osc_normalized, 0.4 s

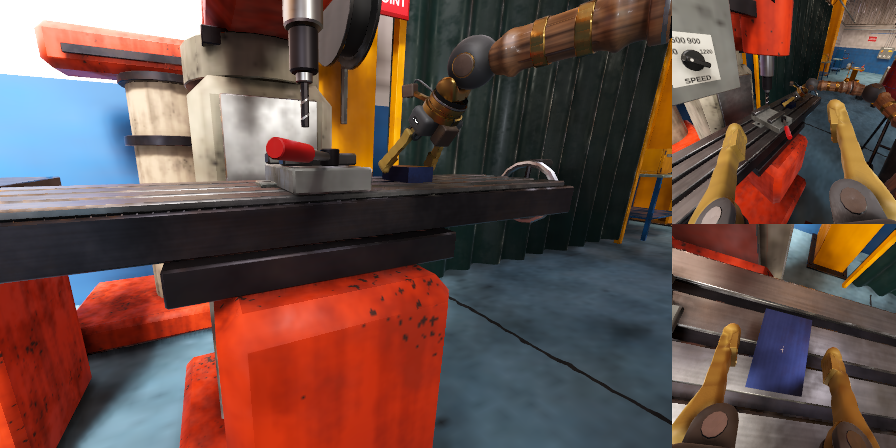R 668 -421 995, 67 0 -75, 0 -100 0, 100. L 360 112 1260, 57 -82 -7, -77 -56 32, 100. Camera 173 -38 1016, 89 -40 -24, -41 -91 1

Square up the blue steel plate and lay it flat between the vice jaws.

[0.000, 0.000, 0.000, 0.000, 0.000, 0.000, -0.21, 0.000, 0.000, 0.000, 0.000, 0.000, 0.000, -1.00]
